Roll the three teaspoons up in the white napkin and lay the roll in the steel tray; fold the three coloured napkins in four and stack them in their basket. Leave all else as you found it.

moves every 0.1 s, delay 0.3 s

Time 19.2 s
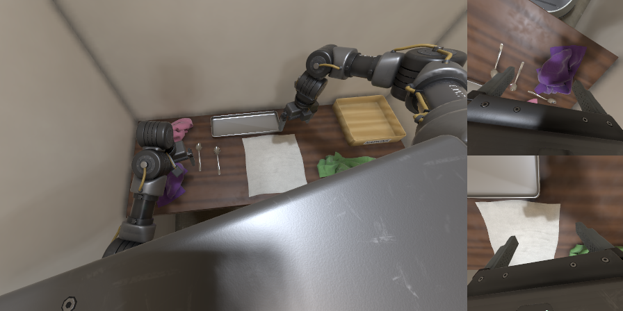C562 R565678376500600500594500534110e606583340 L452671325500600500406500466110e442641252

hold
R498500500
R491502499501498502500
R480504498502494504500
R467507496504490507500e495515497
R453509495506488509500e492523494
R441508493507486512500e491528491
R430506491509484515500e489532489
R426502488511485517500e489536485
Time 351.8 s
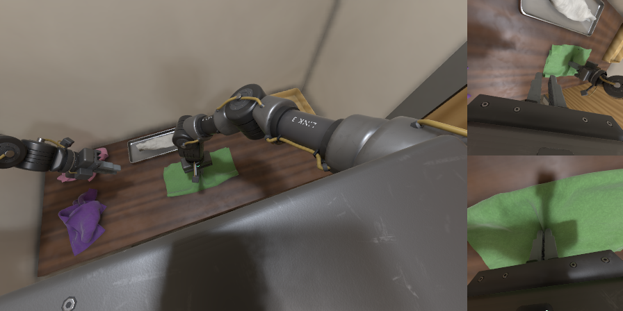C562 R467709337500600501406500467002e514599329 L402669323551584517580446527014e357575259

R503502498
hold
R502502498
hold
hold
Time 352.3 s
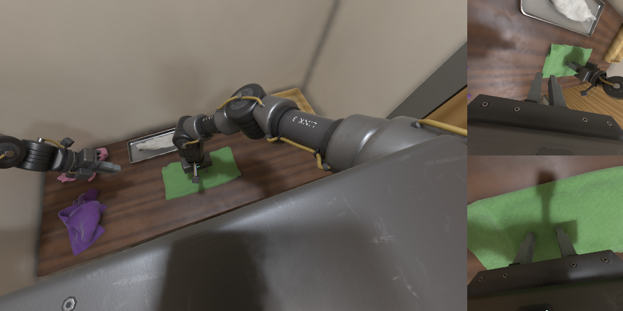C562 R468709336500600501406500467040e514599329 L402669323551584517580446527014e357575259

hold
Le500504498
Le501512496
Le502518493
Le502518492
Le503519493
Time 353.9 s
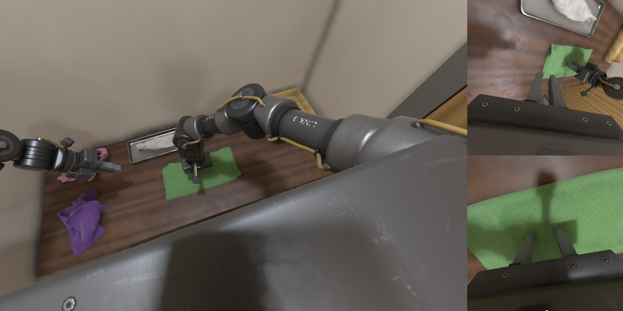C562 R468709336500600500406500467040e515599330 L403670323550585517580447527018e363596253

R503488495503500501500 L534512517496501509500
R503490494505500502500 L533512519497501509500
R502491493506500502500 L533513518497500509500
R503493492506500502500 L533513518497500508500
R503495491506500502500 L532512519497500508500
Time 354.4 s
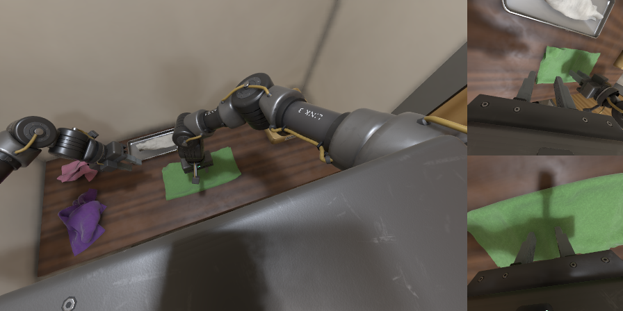C562 R469702334499600504405500468037e518595334 L418675331538592511587460529036e373599267

R504495491506500502500 L532514519496500508500
R504496492506500502500 L532514518496500509500
R503496492505500502500 L533515517497500509500
R503497491504500502500 L533515517497500508500
R502497492504500501500 L532515517497500508500
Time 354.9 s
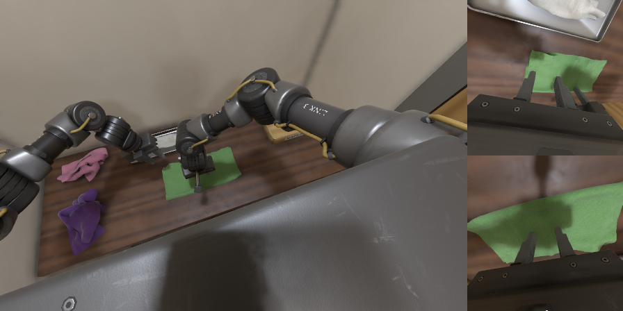C562 R471699329495599516405500468037e521595336 L436683341523597504592477531036e392601284

R502498492504500501500 L531516517497500508500
R502498493503500501500 L529517515498500508500
R503499495 L523513512498500506500
R502499497501500500500 L517509508498500504500
R501499497501500500500 L512507506499500503500
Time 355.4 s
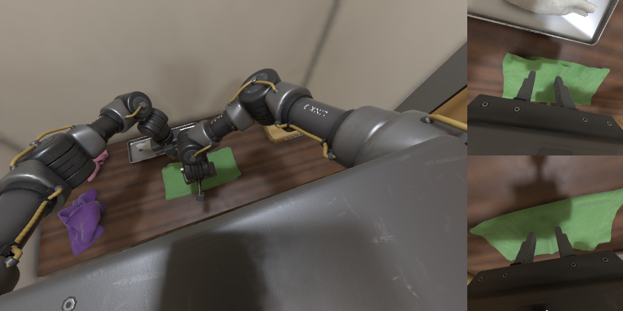C562 R472698325493597522405500468037e522595336 L451690349511599500594490532036e419599298

R500499496502500501500 L511507508500500503500
L511507508500500503500
R501500498 L514507506501501502500e539496501
R501500499501500500500 L512506503501501502500e505507496
R500500498 L502504500498499502500e486513494
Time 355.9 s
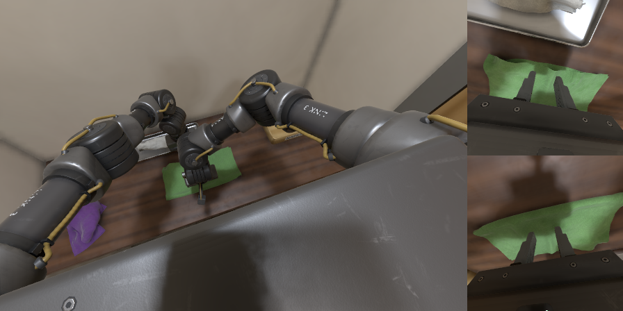C562 R473697324492597524405500468037e522596336 L458695353505600498595496532036e444595303

L498502503499499502500e494507497
R499500499 L500503502499499502500e506500500
L505503502499500502500e510497501
Le505498501
L502500500500500500500
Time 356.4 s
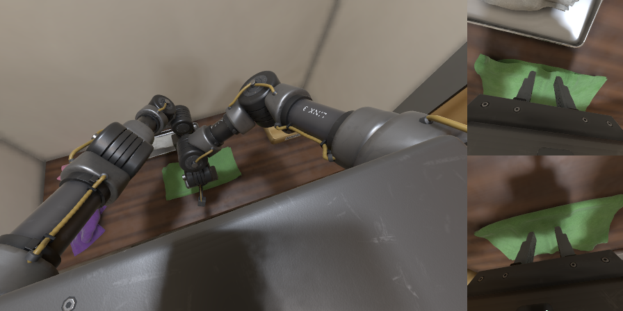C562 R473697323492596525405500468037e522596336 L462696354502600497595500532036e447598302

hold
R498499499501500500500
hold
L501500500
hold
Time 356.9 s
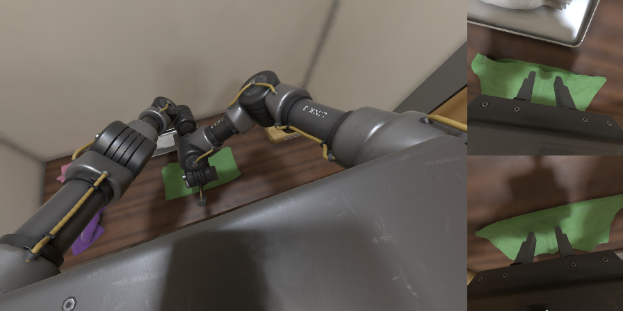C562 R473697323492596526405500468037e522596336 L462697354501600496595500532036e447597302

hold
hold
L499499500
Re500500502 L500499500e499502502
R501499500e500503504 Le497506502
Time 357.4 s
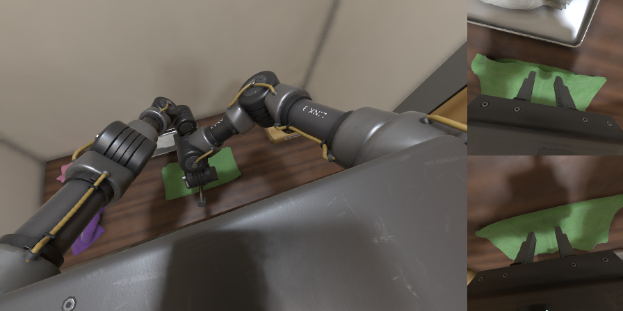C562 R473697323492596526405500468037e521596336 L462697354501600496595500532036e447597302

Re500505506 Le493512502
Re499506506 Le488516502
Re499507506 L499499500e485519501
Re499508506 Le486519501
Re498508505 Le487518501
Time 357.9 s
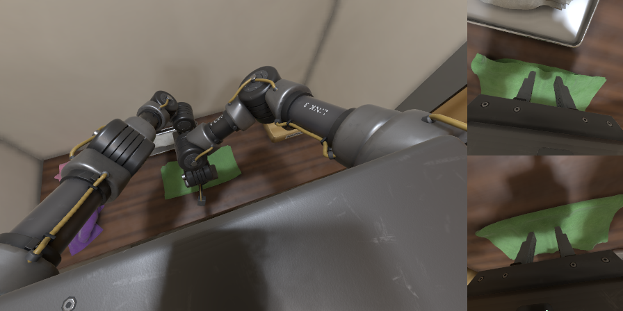C562 R473691323491596526405500468037e521593337 L462691354501600496595500532036e444596302

R500500500e498507505 Le490518502
Re498507505 Le492515502
Re498506504 L500500500e495512502
Re499504503 L500500500e497509502
R500501500 Le498506501
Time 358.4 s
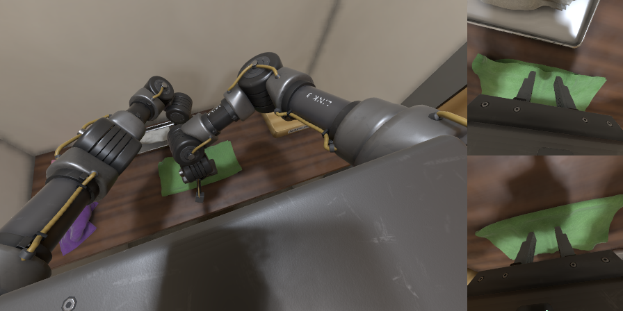C562 R473681323491596526405500468037e520586340 L462681354501600496595500532036e438596303

hold
hold
hold
hold
hold
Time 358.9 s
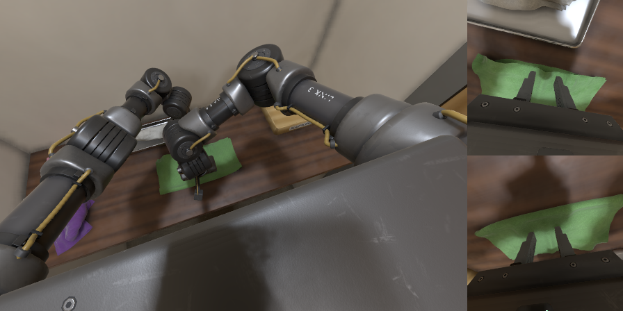C562 R473678323491596526405500468037e520584341 L462677354501600496595500532036e437595303

Le501495503
Le501490505
L500500500e501488506
Le500489505
Le500489505
Le500489504
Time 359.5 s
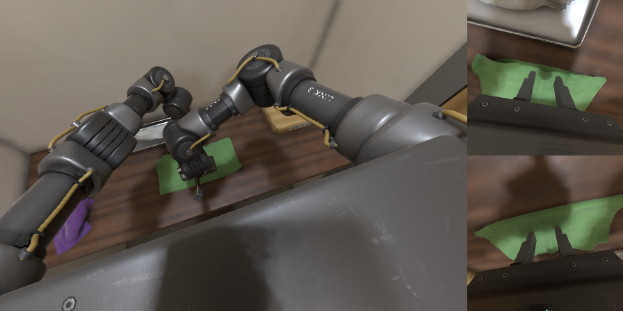C562 R473678323492596526405500468037e520584341 L462677354501600496595500532036e437591305

Le500489504
Le499489504
Le498488505
Le498488504
Le499488504
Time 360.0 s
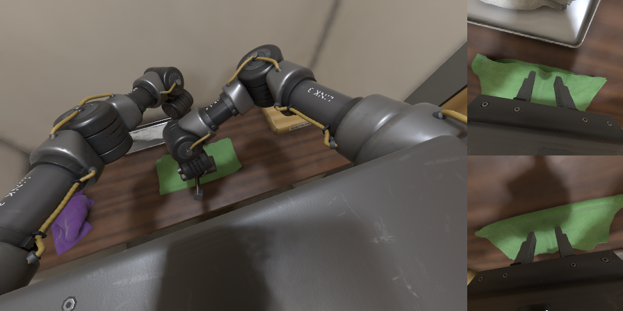C562 R473678323492596526405500468037e520584341 L462678354501600496595500532036e437586307

Le500486504
Le500485505
Le500487504
hold
hold
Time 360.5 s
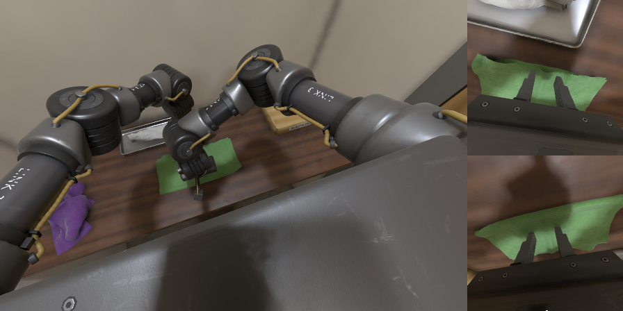C562 R473678323492596526405500468037e520584341 L462677354501600496595501532036e436579309

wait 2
R500499500
Re500500501 L500499500e498499501
Re499502502 Le495500502
Re499503502 Le494502502
Re499504503 Le493503502
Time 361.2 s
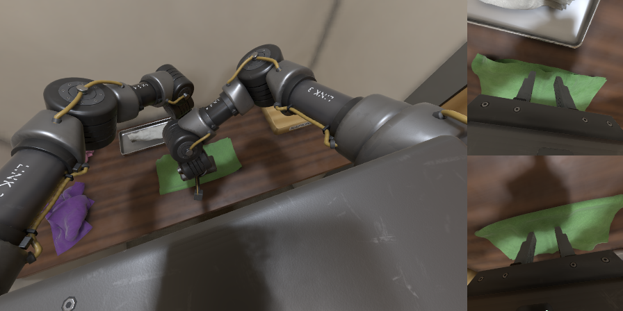C562 R473677323492596526405500468037e520584341 L462677354501600496595500532036e436577310

Re498504503 Le493504502
R500499499e498505503 Le492505502
Re498505503 Le492505502
Re498505504 Le492506502
Re498506504 Le492506502
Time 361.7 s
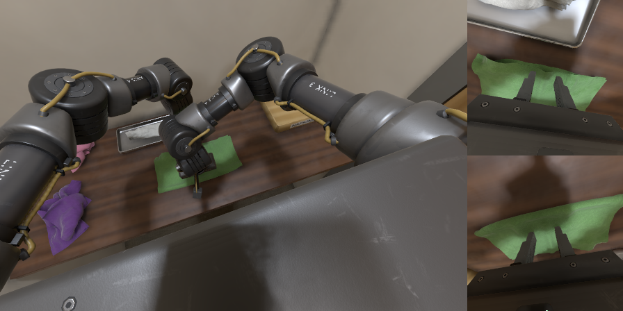C562 R473671323492596526405500468037e519580342 L462671354501600496595500532036e433572311

Re498505504 Le493506502
Re498506503 Le493507501
R500500500e499505503 Le494508501
Re499505503 Le495507501
Re498502502 Le495506501
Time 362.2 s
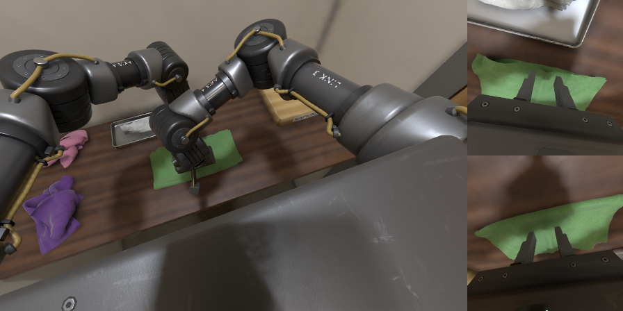C562 R473660323491596526405500468037e518572344 L462660354501600496595500532036e429565312

Re498501502 Le496507501
Re498499501 Le496507500
R500500500e499499501 L500500500e497506500
Re499500501 Le498505500
R500501500e500500501 Le498504500
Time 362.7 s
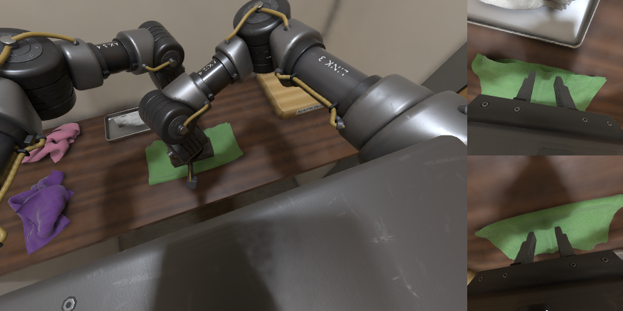C562 R473649323491596526405500468037e517562345 L462649354501600496595500532036e426557312

hold
hold
hold
hold
hold
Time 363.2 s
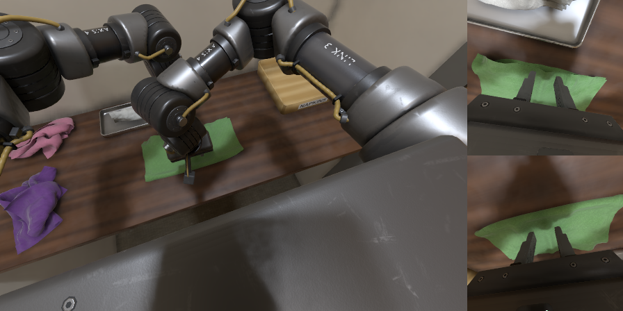C563 R473643323491596526405500468037e517556345 L462642354501600496595500532036e425553312

R500504500e499499500 L500505500
R500508500e498498499 L500509500e502502500
R500512500e497497499 L501513500e504503500
R500514499e495496497 L500515500e503506500
R500516499499499500500e494496497 L500519499e503512500
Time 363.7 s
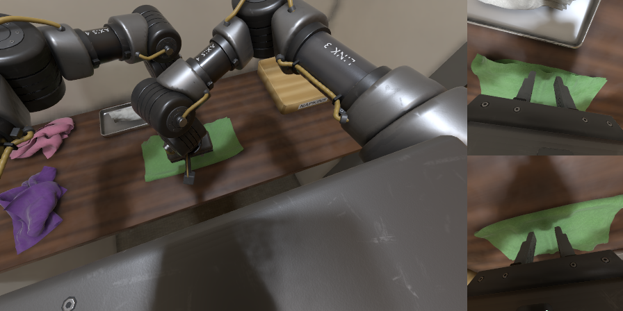C562 R473644323492596526405500468037e516555345 L462644354501600496595500532036e426553312

R500516499e494496496 L500519500e504513500
R500514500e494497497 L500515500e504509501
R500510500e495497498 L500510500
L500505499
R500501499500500500497 L500502500
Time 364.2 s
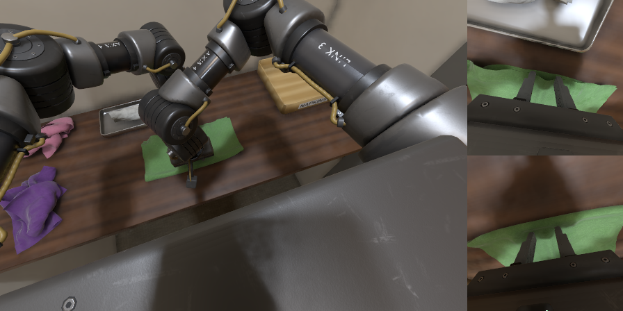C562 R473652323492596525406500467037e513553343 L462652354501600496595501532036e428558312

R500500499500500500509
hold
hold
hold
hold
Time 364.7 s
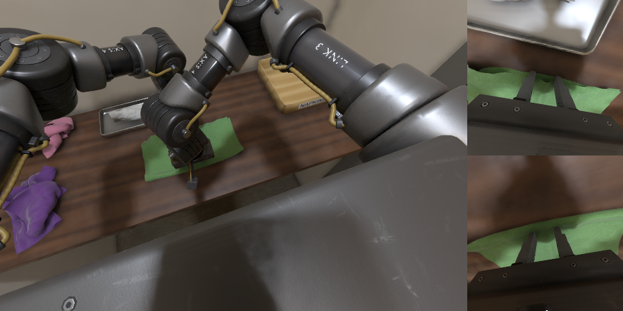C562 R472653323491596525406500467036e512553343 L462654354501600496595500532036e428559312

L500501500
R500502501 L500502500
R500503501 L501503499
R500503501 L500504500
R500503501
L500503500
hold
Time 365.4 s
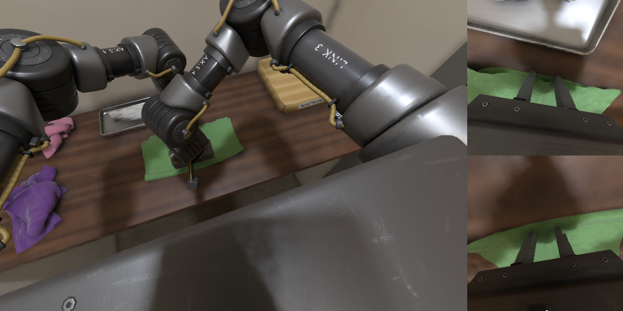C562 R472654323491596525406500467036e513553343 L462654354501600496595500532036e428559313

hold
R500503501500500500497 L500503500500500500497
hold
L500504500500500500497
R500503500500500500497
L500503500500500500497
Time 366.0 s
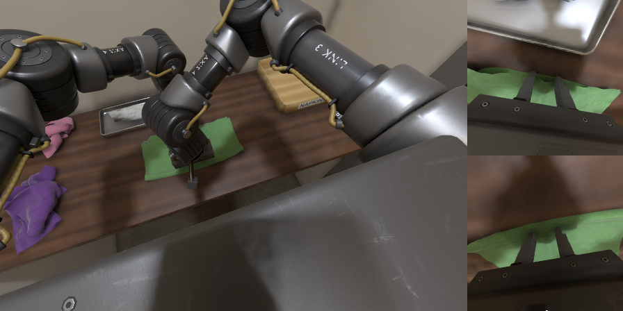C562 R472654324491596525406500467033e513554344 L462654355501600496595500532033e428559313

R500503500500500500497
L499503500500500500497
R500503501499500500497
L499504500499500500497
R500503501500500500497
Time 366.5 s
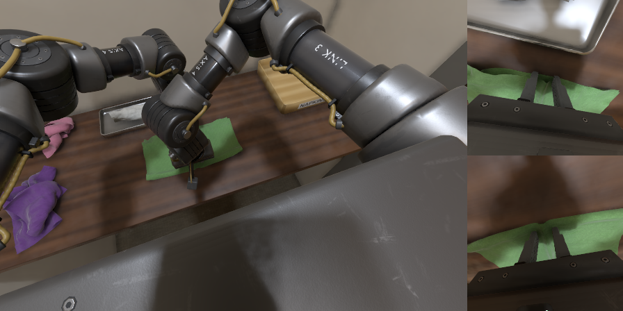C562 R472653324491596526405500467027e512554343 L462654355501600497595500532025e428559313

L500503500500500500497
R500503500500500499497
L499504500500500500497
R500503500500500500497
L500503500500500500497
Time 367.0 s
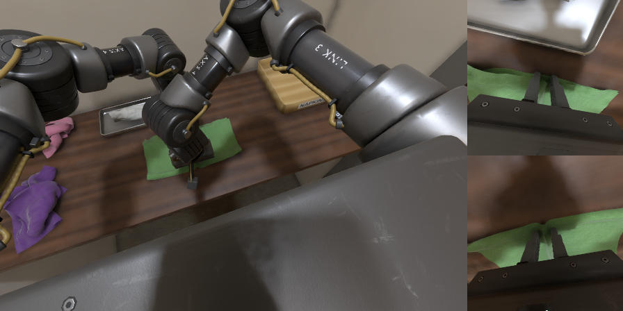C562 R472653324491596525405500467019e512554344 L462654355501600496595500532020e428559313

R500503501500500500497
L500504500500500500497
R500503501499500500497
L500503500500500500497
R500503501500500500497
